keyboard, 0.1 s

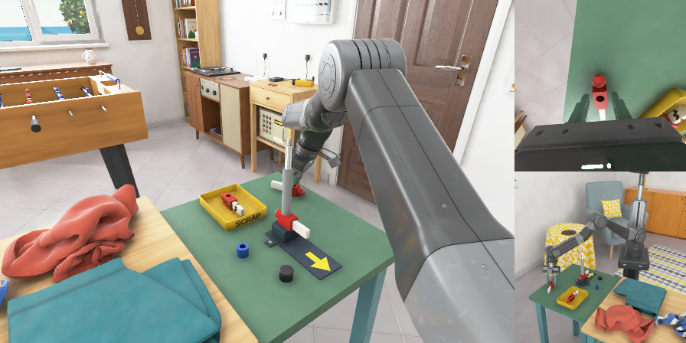R 105 462 834, -26 95 16, -52 0 -86, 41. Base. Camera 493, 0 44 90, 100 1 0

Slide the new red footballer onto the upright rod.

> f3
